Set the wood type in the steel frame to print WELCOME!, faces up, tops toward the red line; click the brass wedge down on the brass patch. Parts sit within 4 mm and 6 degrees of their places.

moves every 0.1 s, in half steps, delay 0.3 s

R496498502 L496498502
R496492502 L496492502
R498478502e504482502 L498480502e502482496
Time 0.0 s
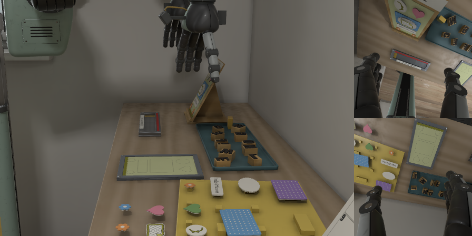C515 R513535486499600500464500593126t500425645i523574647m500574647r477574647e451440451 L503530596501600499536499407126t500576645i523426647m500426647r477426647e451441649

R498462500e504464502 L498464502e502466496
R496456500e504456500 L496456502e502460496
R496462502e506462501 L496462502e504464498
R498474502e506474501 L496474500e504476498
R498490502 Le502492496
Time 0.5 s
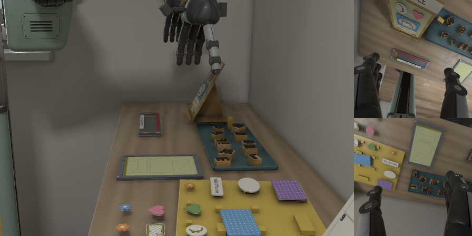C515 R513530485499600500464500593126t500425645i523574647m500574647r477574647e451436451 L503525596501600499536499407126t500576645i523426647m500426647r477426647e450437649

hold
L498498502
hold
hold
B500499499
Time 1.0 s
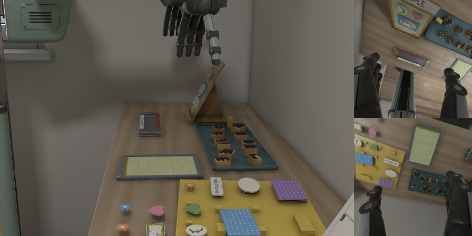C515 R513526486499600500464500593126t500425645i523574647m500574647r477574647e451430451 L503521596500600499536499407126t500576645i523426647m500426647r477426647e451432649

B499493496
B498485492
B496477488
B495470484
B494462480
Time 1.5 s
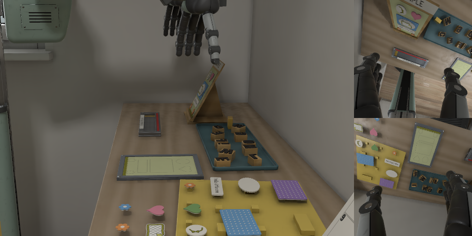C515 R513525484499600499465500594126t500425645i523574647m500574647r477574647e451430450 L504521594501600499535499406126t500576645i523426647m500426647r477426647e451432647

B493456477
B491452474
B490447471
L496498502 B490443469
B489440468
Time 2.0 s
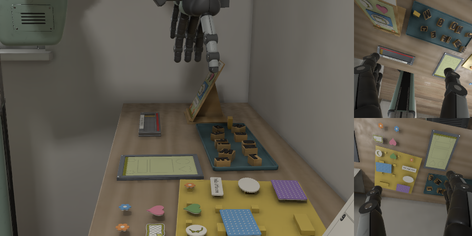C515 R510526455499600500472500596126t500425645i523574647m500574647r477574647e446430429 L509521566500600499529499404126t500576645i523426647m500426647r477426647e460432626

B489440468
B489441468
B490441468
B490443469
B491447471
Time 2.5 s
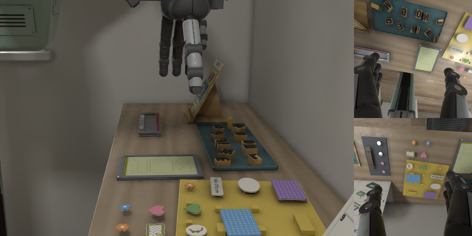C515 R501526409499600500483500599126t500425645i523574647m500574647r477574647e435430392 L513521519500600500517500401126t500576645i523426647m500426647r477426647e471432586

B491450473
B492457476
B493463479
B495469483
B497477488
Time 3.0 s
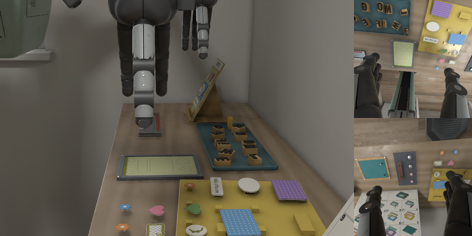C515 R488526368499600500494500600126t500425645i523574647m500574647r477574647e420430357 L512521477500600500506500400126t500576645i523426647m500426647r477426647e477432546

B498484492
B499492496
hold
hold
hold
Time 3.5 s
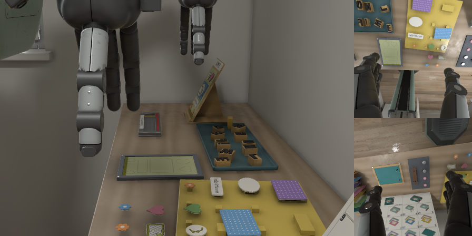C515 R481526350499600500499500600126t500425645i523574647m500574647r477574647e411430340 L510521457500600499501499400126t500576645i523426647m500426647r477426647e479432526

hold
hold
Li500499500r500499500
Li500494497r500494497
Li500484492r500484492
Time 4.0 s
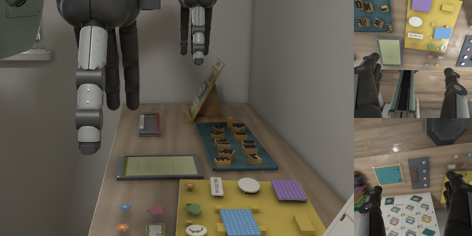C515 R481526351499600500499500600126t500425645i523574647m500574647r477574647e410430340 L510521458500600499501499400126t500576645i523426647m500426647r477426647e479432525

Li500480489r500480489
Li500482489r500482489
Li500487491r500487491
Li500490492r500490492
hold
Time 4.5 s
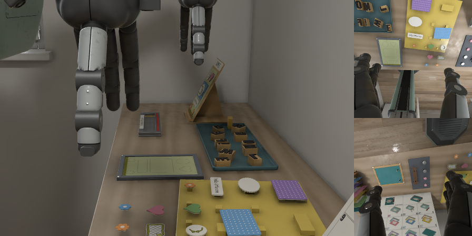C515 R481526350499600500499500600126t500425645i523574647m500574647r477574647e410430340 L510521458500600499501499400126t500576645i523409638m500426647r477409638e479432525

hold
L499504510500502500500t500497500m500503500r500499499
L503514516t500494500m500506500
L506524525500504500500t500491500m500509500
L511532531500508500500t500490500m500510500
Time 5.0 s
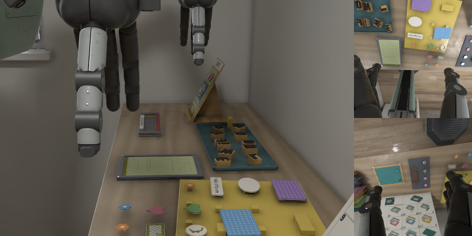C515 R481526350499600500499500600126t500425645i523574647m500574647r477574647e410430340 L510521457500600499501499400126t500576645i523398630m500426647r477398630e479432525

L514544541500510500500t500490500m500510500
L516554550500512500500t500492500m500511500
L521566560502514500500t500493500m500511500
L525570562502516498500t500494500m500511500
L525572564502516498500t500494499m500511499
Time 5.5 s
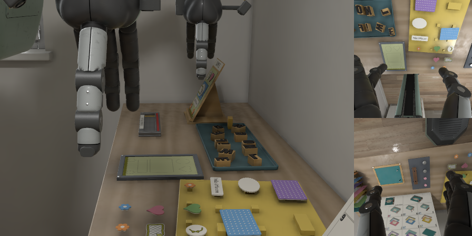C515 R481526350499600500499500600126t500425645i523574647m500574647r477574647e410430340 L513530465500600500494500400105t500563646i523398630m500440647r477399631e481435530

L522574566500516500500t500493499m500511500
L524574566500516500500t500492499m500511500
L524572566500516498500t500492499m500512500
L522574566502516498500t500491500m500511500
L523572564502514498500t500491500m500505500
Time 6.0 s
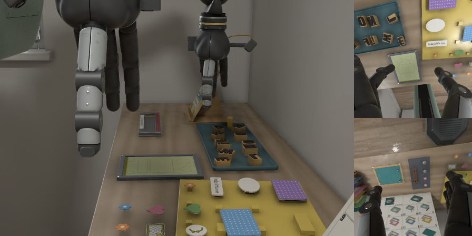C515 R481526350499600500499500600126t500425645i523574647m500574647r477574647e410430340 L520550482500600501480501402080t500554645i523398630m500456646r477399631e485445539

L523568560500514498500t500491500m500504500e512554527
L519562554500512500500t500491500e509560535
L514554545500510500500t500490500e508558525
L513544537502510498500t500499500i500499499m500503500e505542514
L508532527t500496500i500501501m500509499r500501500
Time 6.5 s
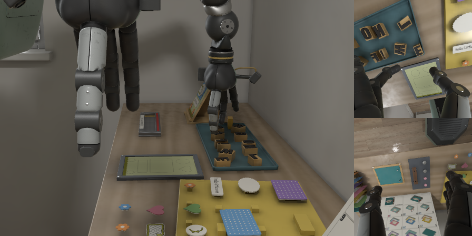C515 R481526350499600500499500600126t500425645i523574647m500574647r477574647e410430340 L527570499501600502466502406058t500543645i523398630m500467647r477399631e488456547

L503524516500504498500t500498500i500499499m500501500r500498498
L501516506t500495500r500498498
L500510504500500500500m500496500r500497498
L498504502i500498498r500496496
Lr500497497
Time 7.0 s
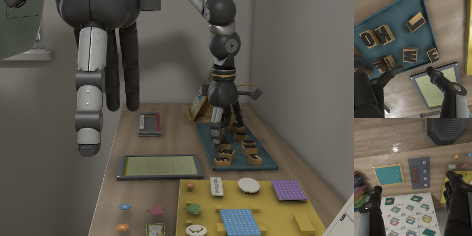C515 R481526350499600500499500600126t500425645i523574647m500574647r477574647e410430340 L530580506502600503460504408046t500536645i523399631m500473646r477401632e489466552

hold
hold
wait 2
L496496504
hold
hold
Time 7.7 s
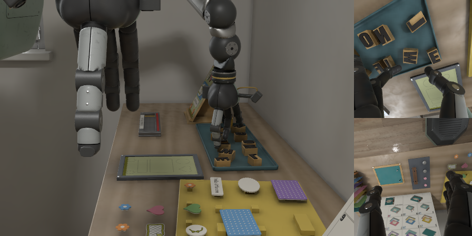C515 R481526350499600500499500600126t500425645i523574647m500574647r477574647e410430340 L530581506501600503460504408046t500533645i523399631m500469646r477397629e489467551

hold
L504500502t500499500i500498498m500502500
L508500503t500495499i500501500m500506499r500504503
L512502503t500499500i500498498m500501500r500500501
L514506505500498500500t500495499i500499499m500506499r500502502
L512510505t500500501i500496496m500498501r500498498
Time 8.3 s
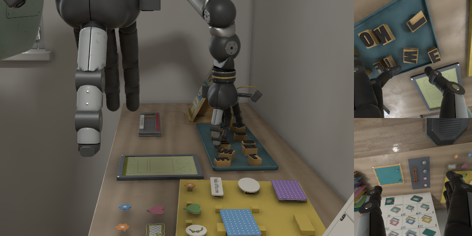C515 R481526350499600500499500600126t500425645i523574647m500574647r477574647e410430340 L531581507501600503460504408046t500533645i523399631m500469646r477397629e489467552

L508514503
L504518502
L500520502t500501500i500498498
L498520502
L498520502
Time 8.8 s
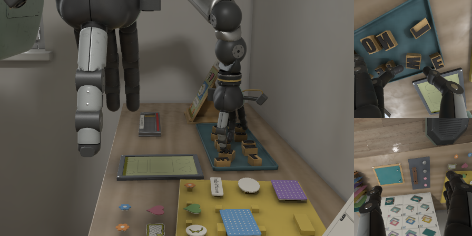C515 R481526350499600500499500600126t500425645i523574647m500574647r477574647e410430340 L534583507501600503461504408040t500530645i523402633m500472646r477399630e490469549

L498514502i500498498
L498508502t500498500i500494495m500502500
L498504502t500495500m500505500
L498502502
L498502502t500495500m500505500
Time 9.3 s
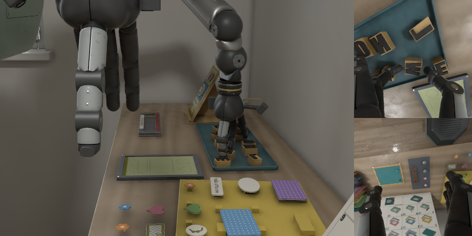C515 R481526350499600500499500600126t500425645i523574647m500574647r477574647e410430340 L534588507501600503461504408042t500531645i523403634m500471647r477398629e491473548

Lt500498499i500499499m500503499
Lt500495499i500502502m500507498r500502502
L498498502i500505504r500504503
L498492502i500506505m500507498r500505504
L498484502i500506505r500505504
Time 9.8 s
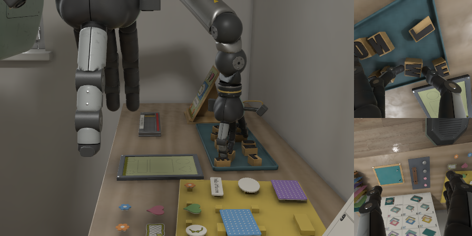C515 R481526350499600500499500600126t500425645i523574647m500574647r477574647e410430340 L534590507501600503461504408033t500527645i523398630m500476646r477398629e491473548

L498474502i500506505r500504503
L498466502i500505504r500504503e497488508
L498462502i500502501r500504503e497496512
L498464502
L498474502r500504503
L498482500
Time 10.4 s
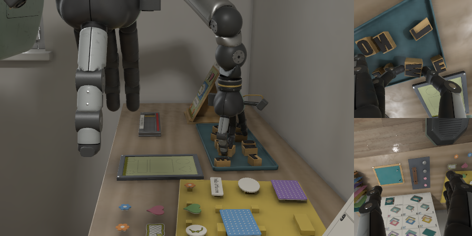C515 R481526350499600500499500600126t500425645i523574647m500574647r477574647e410430340 L534585507501600503461504408032t500526645i523406637m500476646r477404634e490471550

Li500496497r500504503
hold
Lr500504503
hold
L498498504t500494498m500508498
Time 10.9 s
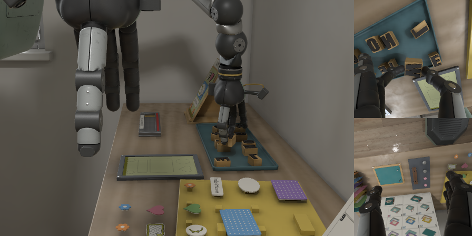C515 R481526350499600500499500600126t500425645i523574647m500574647r477574647e410430340 L534579507501600503461504408032t500526645i523411640m500476646r477409638e490469552

L491492509500492500500t500493498i500498499m500511497r500505503
L484488519500484500500t500492498i500499500r500505503
L471488534500470500500i500501500r500505503
L458490547500458500500m500511497r500504502
L447492560500444498500
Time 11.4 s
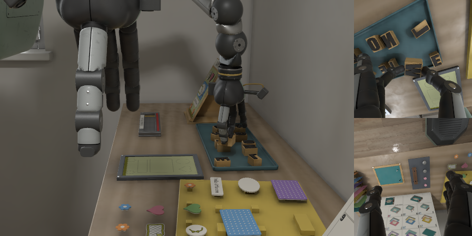C515 R481526350499600500499500600126t500425645i523574647m500574647r477574647e410430340 L534579508501600504463504407032t500526645i523410639m500476646r477414641e489468552

L436496571500434500500
L431498574500432500500r500502501
L433500574500430500500
L433500574500428500500
L431500574500428502500
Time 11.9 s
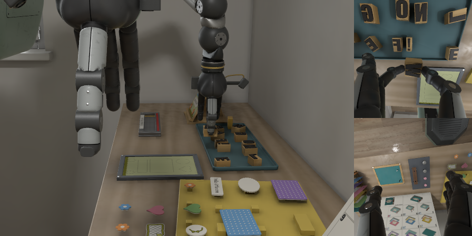C515 R481526350499600500499500600126t500425645i523574647m500574647r477574647e410430340 L522577521500600504506504400031t500525645i523415643m500476646r477419644e483468569

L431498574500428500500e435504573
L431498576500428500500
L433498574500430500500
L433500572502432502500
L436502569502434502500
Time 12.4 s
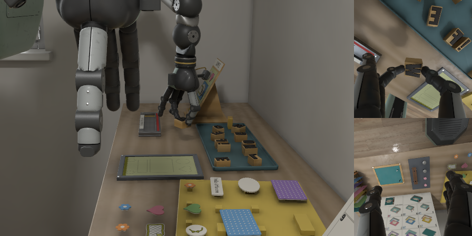C515 R481526350499600500499500600126t500425645i523574647m500574647r477574647e410430340 L504577541498600502567503425031t500525645i523416643m500476646r477421645e467471592

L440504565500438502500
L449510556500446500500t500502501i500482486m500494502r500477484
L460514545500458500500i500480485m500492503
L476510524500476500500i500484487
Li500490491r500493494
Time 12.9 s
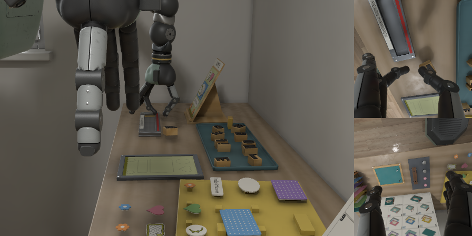C515 R481526351499600500499500600126t500425645i523574647m500574647r477574647e410430340 L487577560496600500598504479016t500520643i523416643m500486644r477421645e444475608

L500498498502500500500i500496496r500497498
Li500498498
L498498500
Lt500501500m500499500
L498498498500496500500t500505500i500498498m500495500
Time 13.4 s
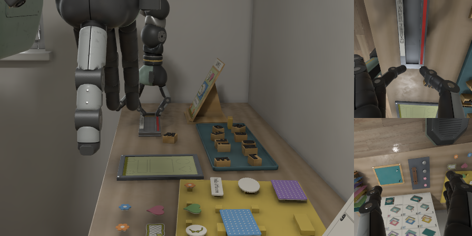C515 R481526351499600500499500600126t500425645i523574647m500574647r477574647e411430340 L482579566497600499600503499026t500523645i523401632m500479646r477398629e436477611

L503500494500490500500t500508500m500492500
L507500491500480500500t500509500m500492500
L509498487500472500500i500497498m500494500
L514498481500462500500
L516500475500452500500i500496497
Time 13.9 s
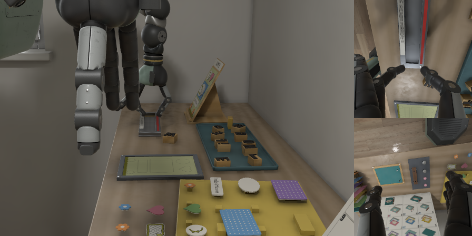C515 R480526351499600500499500600126t500425645i523574647m500574647r477574647e411430340 L482579565496600500600504501031t500525645i523403634m500476647r477397629e437477611

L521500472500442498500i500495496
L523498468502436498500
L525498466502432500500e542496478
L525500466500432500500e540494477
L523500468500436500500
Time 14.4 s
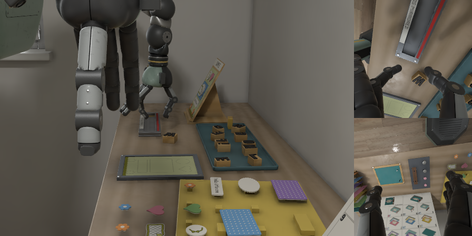C515 R481526351499600500499500600126t500425645i523574647m500574647r477574647e411430340 L486579559497600498591504541046t500532645i523400631m500469647r477398629e443478609

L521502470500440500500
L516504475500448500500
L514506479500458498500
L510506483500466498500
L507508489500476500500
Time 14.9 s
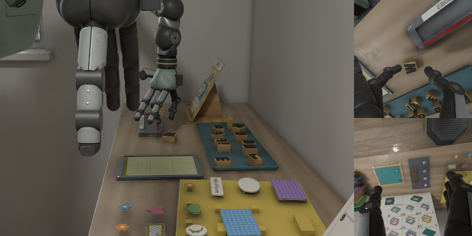C515 R481526350499600500499500600126t500425645i523574647m500574647r477574647e411430339 L493580550498600497551503586046t500533645i523397629m500469647r477398629e452477603

L505508494500486500500
L500506498
L498504500500498500500
hold
hold
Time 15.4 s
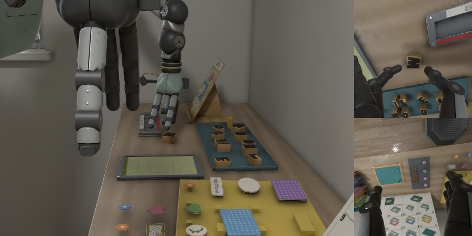C515 R481526350499600500499500600126t500425645i523574647m500574647r477574647e410430339 L497582546499600497525503597046t500533645i523397629m500469647r477398629e456479601

L500508502500502498500
L500518502
L500524502498502500500
L500526502498502500500t500499500m500502500
L498524500t500495500m500505500
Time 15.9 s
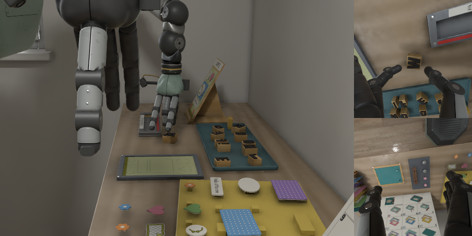C515 R481526350499600500499500600126t500425645i523574647m500574647r477574647e410430339 L497583546499600497525503597046t500533645i523397629m500469647r477398629e457480600

L498518500
L500510500m500505500
L498504500t500495500m500505500
hold
Lt500499500m500501500
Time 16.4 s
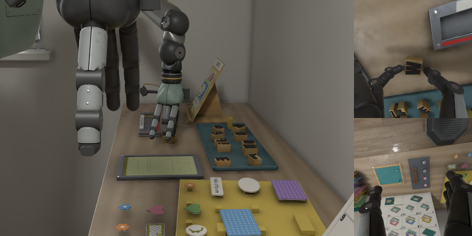C515 R481526351499600500499500600126t500425645i523574647m500574647r477574647e410430339 L497590546499600496526504597040t500530645i523397629m500472647r477398629e458483600

L498494502t500497499i500502502m500506498r500502502
L498486502t500494498i500505505m500511496r500506505
L498474500t500493498i500506505m500512496e502482500
L498466500t500493498i500507505m500511497r500506505
L498462502i500506505r500506505
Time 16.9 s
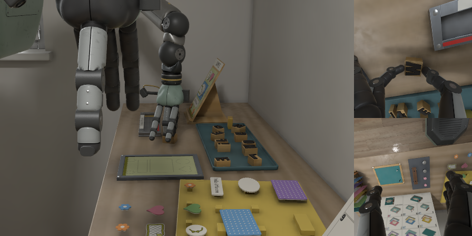C515 R481526350499600500499500600126t500425645i523574647m500574647r477574647e410430339 L497590546499600496526504596034t500527645i523397629m500476647r477398629e457483600

L500464502i500507505r500506505
L500476502i500507504r500507505
L498484500i500507504
Li500507504
Li500507504r500502501
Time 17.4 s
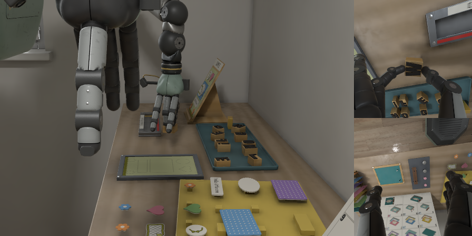C515 R481526350499600500499500600126t500425645i523574647m500574647r477574647e410431340 L497582546500600496526504596031t500526644i523406637m500477646r477406637e456479601

Li500507504r500503501
hold
L498498502i500504502r500504502
L496492504500492500500r500506503
L493486507500482500500
